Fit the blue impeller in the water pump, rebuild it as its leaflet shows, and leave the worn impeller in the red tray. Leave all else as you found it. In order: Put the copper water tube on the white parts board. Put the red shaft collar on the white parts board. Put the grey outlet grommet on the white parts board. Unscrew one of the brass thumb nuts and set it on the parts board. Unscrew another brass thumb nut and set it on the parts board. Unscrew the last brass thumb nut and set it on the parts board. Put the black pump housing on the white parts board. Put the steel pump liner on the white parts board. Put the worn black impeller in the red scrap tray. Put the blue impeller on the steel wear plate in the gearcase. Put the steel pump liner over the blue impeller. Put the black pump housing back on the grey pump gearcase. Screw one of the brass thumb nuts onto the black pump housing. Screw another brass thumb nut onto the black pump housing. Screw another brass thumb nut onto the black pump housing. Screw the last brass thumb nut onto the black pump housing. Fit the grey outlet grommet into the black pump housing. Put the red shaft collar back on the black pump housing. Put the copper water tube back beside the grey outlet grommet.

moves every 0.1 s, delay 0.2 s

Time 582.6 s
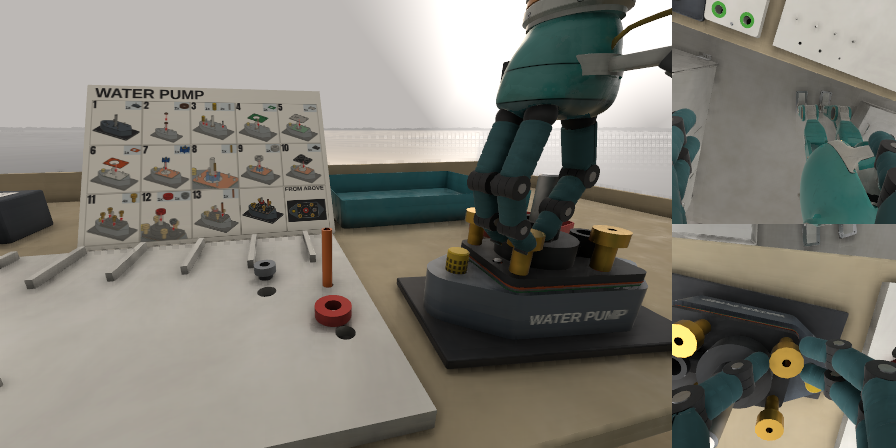C518 R540518306501600500407500464022t500480645i512520646m488520647e614466299 L410448244500600499588501548126t500575645i512426647m488426647e389423181 E471518

Rt500501500i500499500m500499500
R501500500500503501500t500505498i500497499m500495498
R501500500500506501500t500512495i500493497m500490496
R500500499500516500500t500516493i500489496m500486495
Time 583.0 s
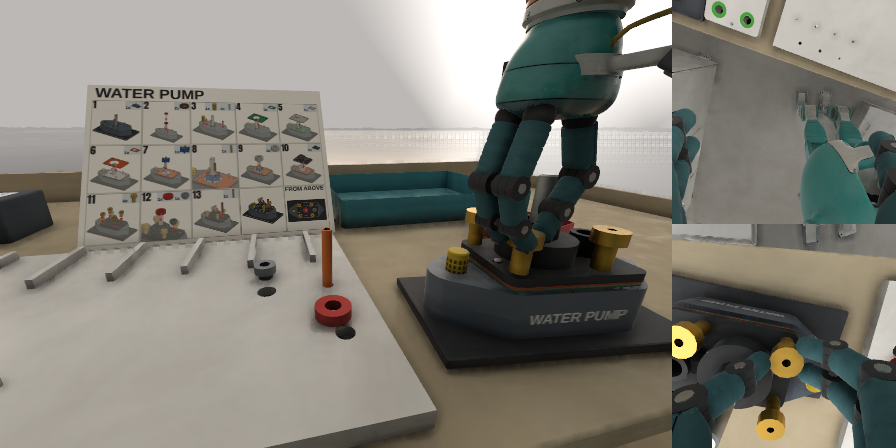C518 R540518306500600500406500466019t500481646i512517646m488518647e614466299 L410448244500600499588501548126t500575645i512426647m488426647e389423181 E471518

R500500499500529499500
R500499499500543499500t500515494i500489496m500486495
R500499499501553500500
R499499499501557500500
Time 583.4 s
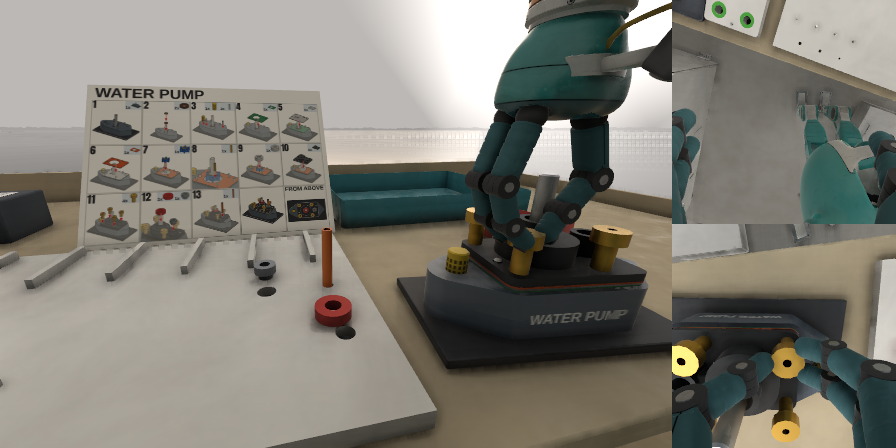C518 R540518306500600500400500491015t500484644i512516646m488517646e614466298 L410447244500600499588501548126t500575645i512426647m488426647e389423181 E471518

R499499499500558500500
R499500499500558500500
R499500499501558499500
R499499500501559499500
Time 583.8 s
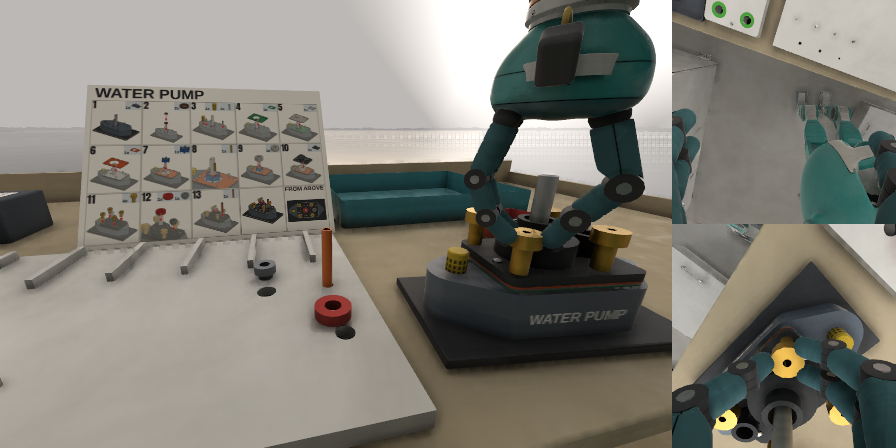C518 R540518306500600500435500576015t500484645i512516646m488516646e614465298 L410447244500600499588501548126t500575645i512426647m488426647e389423181 E471518

R499499500500554500500
R500500500500534500500
R500500500500512500500
hold
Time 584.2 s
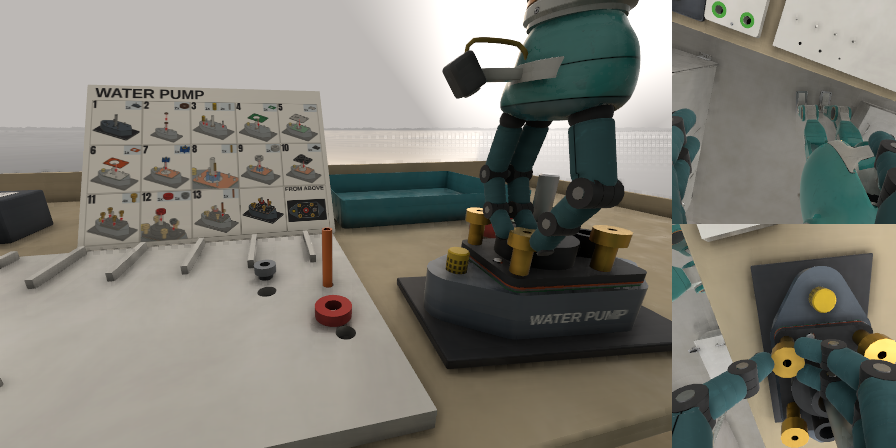C518 R539518306500600500510500600015t500484645i512516646m488516646e614464298 L410448244500600499588501548126t500575645i512426647m488426647e389423181 E471518

hold
R500499500500499500500t500508497i500495498m500493498
R500499500500496500500t500501500i500499500m500500501
R500500500500483500500t500499500i500501500m500501500
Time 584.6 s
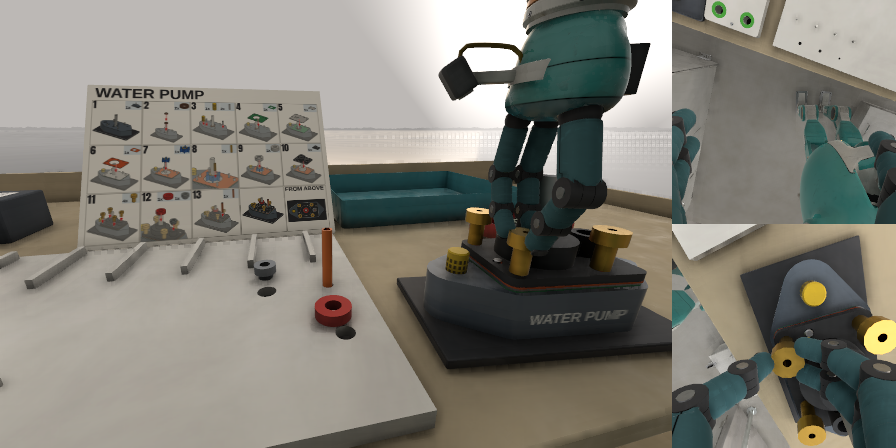C518 R539518306500600500514500599015t500484645i512516646m488516646e614464298 L410448244500600499588501548126t500575645i512426647m488426647e389423181 E471518

R501500500500468500500t500498500i500503500m500502500
R501500500500455500500t500498499m500502499
R501500500499446501500
R501500500499443501500
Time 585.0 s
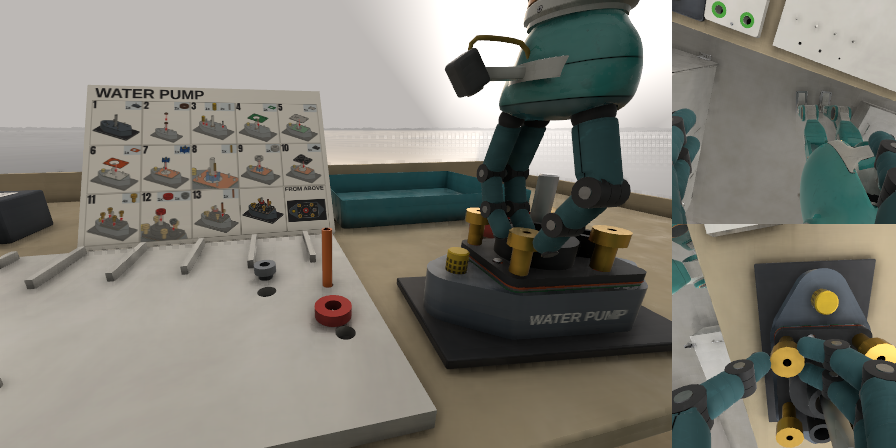C518 R540518306500600500480500598021t500481645i512519646m488519647e614464298 L410448244500600499588501548126t500575645i512426647m488426647e389423181 E471518

R501500501500442500500e499499500
R500500501500441500500i500499500
R500500501500441500500
R500500501499442500500
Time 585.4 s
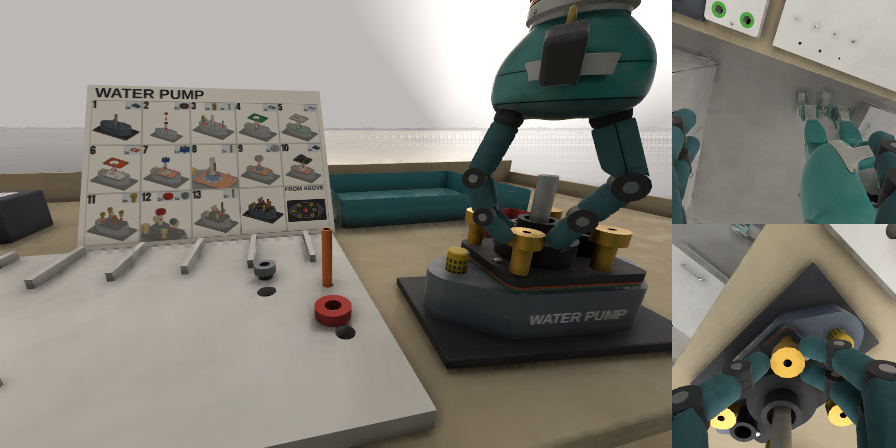C518 R540518306500600500407500537022t500480644i512519646m488520646e614465298 L410448244500600499588501548126t500575645i512426647m488426647e389423182 E471518

R500500501499446500500t500499501i500501500m500501500
R500500501500466500500
hold
R500500500500498500500
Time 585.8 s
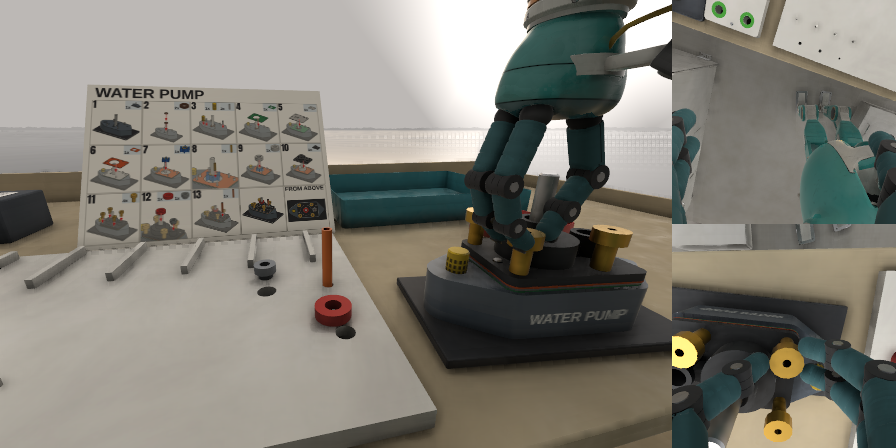C518 R540518307500600500406500466023t500480645i512520646m488520646e614466298 L410447244500600499588501548126t500575645i512426647m488426647e389423181 E471518

hold
hold
R500500500500502500500t500504500i500497501m500496500
R500500499500503500500
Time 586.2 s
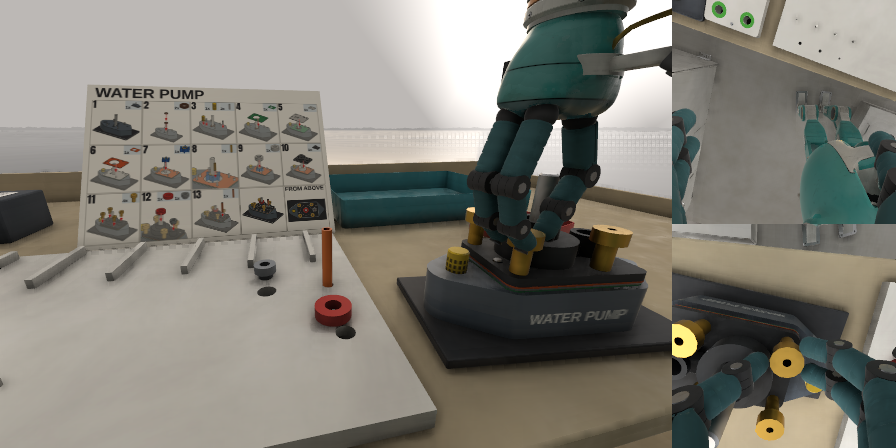C518 R540518307500600500407500464024t500479645i512520646m488520646e614466298 L410447244500600499588501548126t500575645i512426647m488426647e389423181 E471518

R500500499500503500500i500496500m500496500
R500500500500505500500t500503499i500498499m500499499
R500500500500516500500t500510496i500494497m500494497
R500500499500529500500t500516493i500489496m500489496
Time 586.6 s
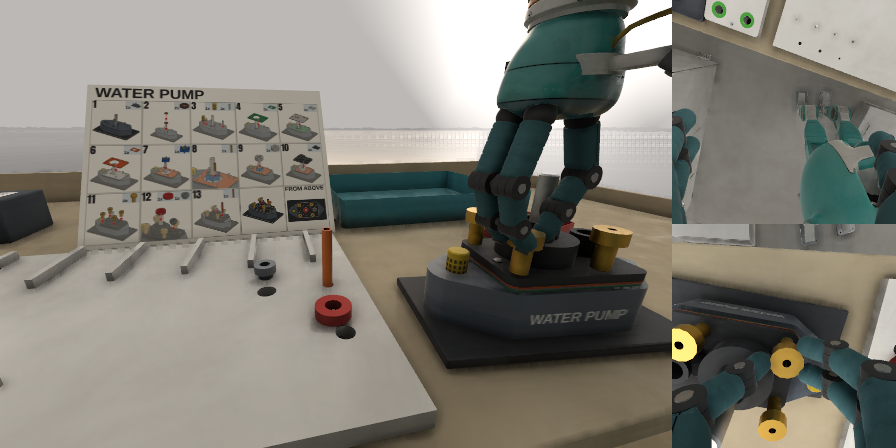C518 R540518306500600500405500468019t500482646i512518647m488518647e614466298 L410447244500600499588501548126t500575645i512426647m488426647e389423181 E471518

R500500499500542500500t500516493i500488496m500489496
R500499499501553500500t500516493m500488496
R499499499501557500500
R499499499500559500500i500488495
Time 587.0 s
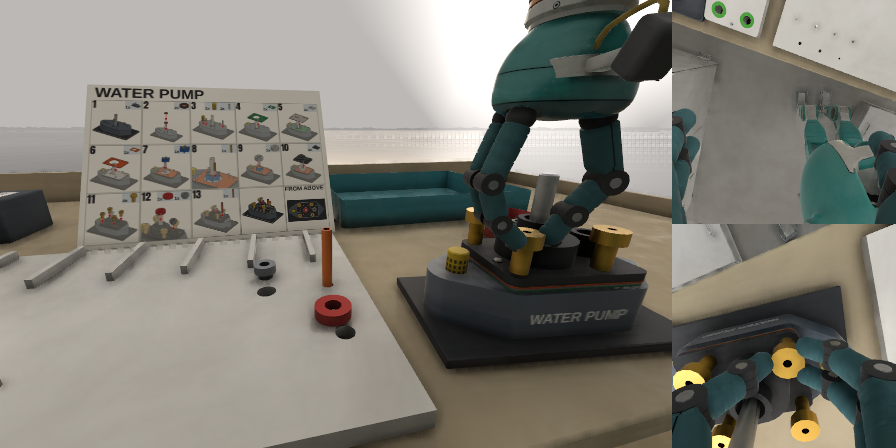C518 R540518306500600500402500519016t500484645i512517646m488517646e614466298 L410447244500600499588501548126t500575645i512426647m488426647e389423181 E471518

R499499499500559500500
R499499499500558499500
R499499500500559499500
R499499500501554500500
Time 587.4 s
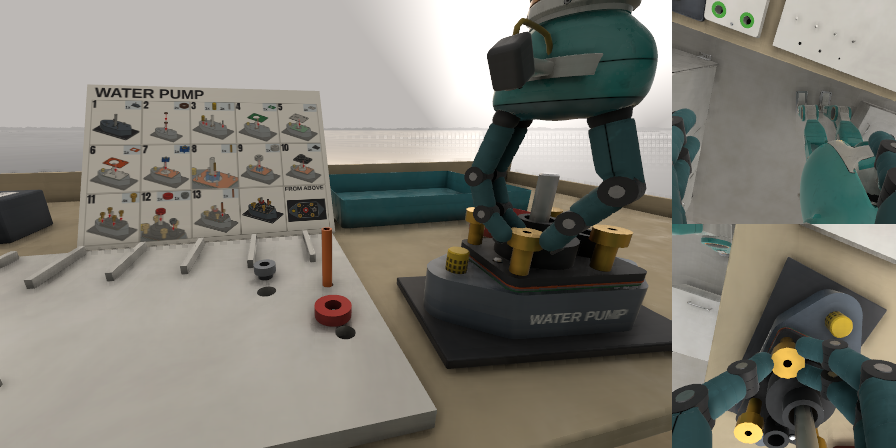C518 R540518306500600500453500588016t500484645i512517646m488516646e614465298 L410447244500600499588501548126t500575645i512426647m488426647e389423181 E471518

R500499500501534500500
R500499500500512500500
hold
hold
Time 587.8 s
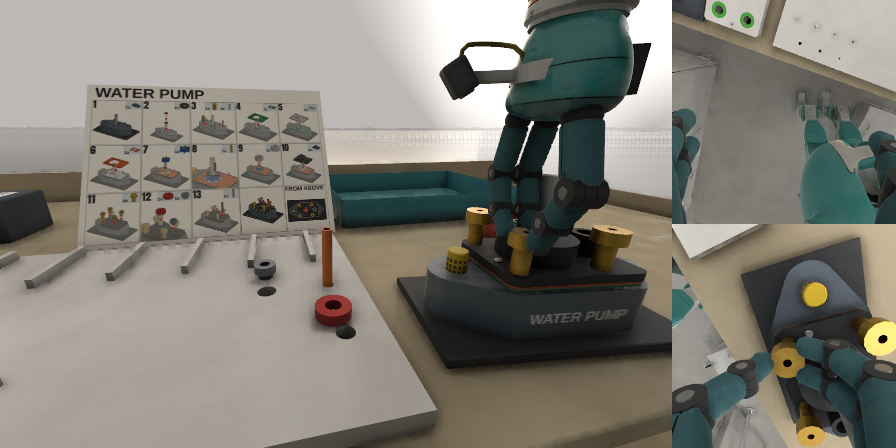C518 R539518306500600500514500599016t500484645i512517646m488516646e614464298 L410447244500600499588501548126t500575645i512426647m488426647e389423181 E471518

hold
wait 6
R501498500500499500500t500512495i500491497m500492497
R501498500500496500500t500504499i500497499m500497499
R501499500500483500500t500499500i500501500m500501500
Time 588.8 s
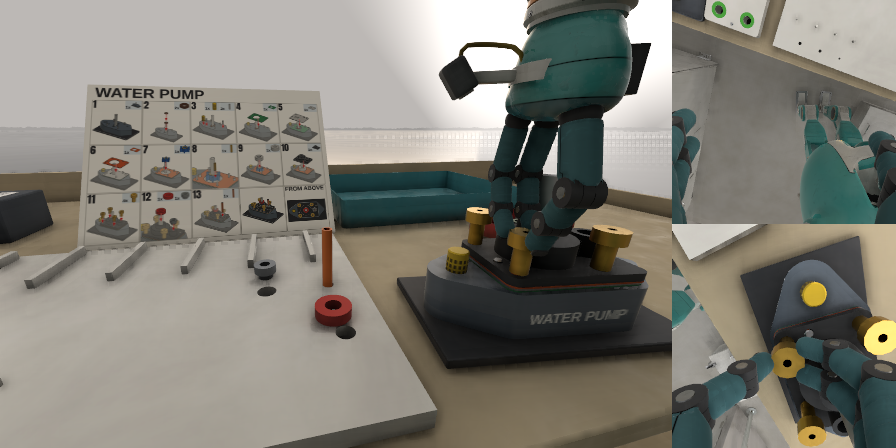C518 R539518306500600500514500599016t500484645i512517646m488516646e614464298 L410447244500600499588501548126t500575645i512426647m488426647e389423181 E471518

R501499500500469500500t500498500i500502500m500502500
R501499500500456500500m500502500
R501500500499446500500
R500500500499442500500m500501500e501500500
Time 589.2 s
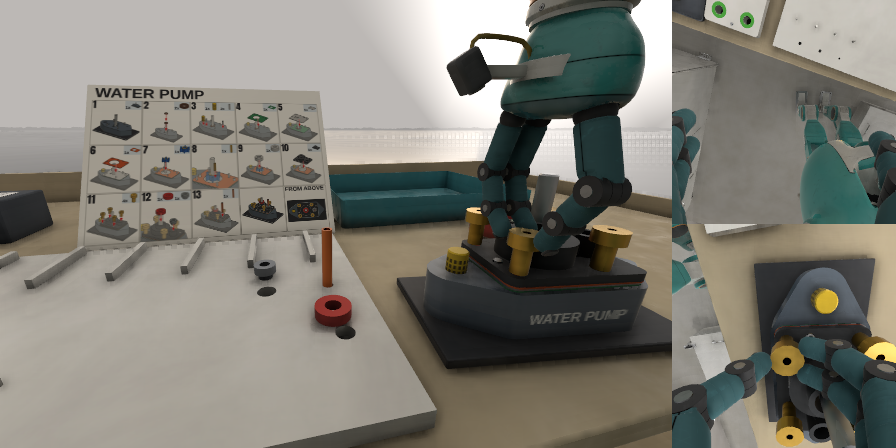C518 R540518306500600500471500596020t500481645i512519646m488518646e614464298 L410447244500600499588501548126t500575645i512426647m488426647e389423181 E471518

R500500500500442500500
R501500500500442500500
R501501501499441500500t500499500i500499500
R500500501499441501500m500499500
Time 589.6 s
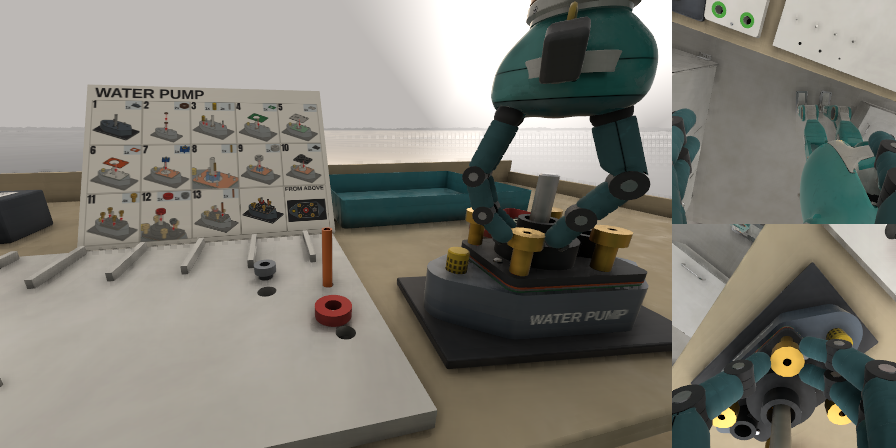C518 R540518306500600500408500538021t500481645i512520646m488520646e614465298 L410448244500600499588501548126t500575645i512426647m488426647e389423181 E471518

R500500501500446501500
R500500501500466500500
hold
R500500500500498500500
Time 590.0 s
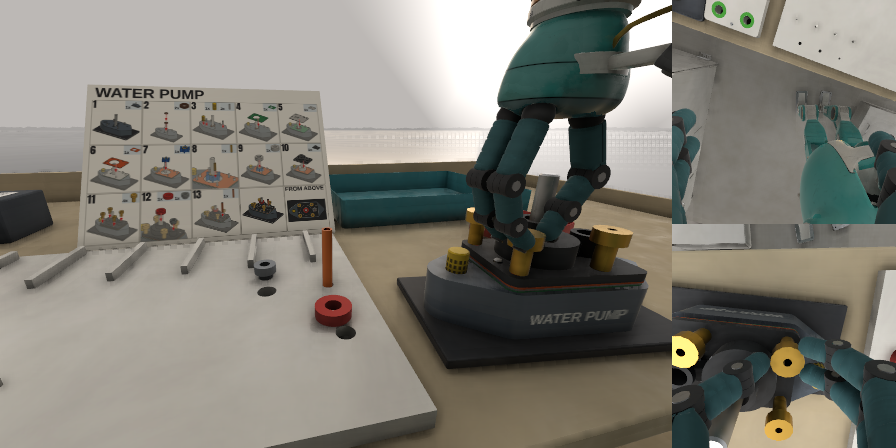C518 R540518306500600500405500469022t500480645i512519646m488519646e615466298 L410447244500600499588501548126t500575645i512426647m488426647e389423181 E471518

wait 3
Rm500498499
hold
R500501499
hold
